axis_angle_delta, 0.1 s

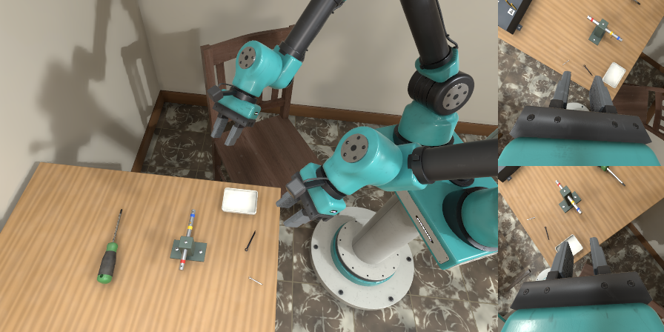R 689 -165 228, 54 44 -72, 64 -76 1, 30. L 611 79 261, 61 3 -79, 2 -100 -3, 34. Camera 789 299 824, -19 -51 -84, -96 27 5

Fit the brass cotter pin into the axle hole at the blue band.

right position: 3.8 2.6 -2.6; rotation: 0.24 0.05 0.97 9.3
left position: 1.8 -2.7 0.1; rotation: -0.19 -0.97 -0.18 5.4
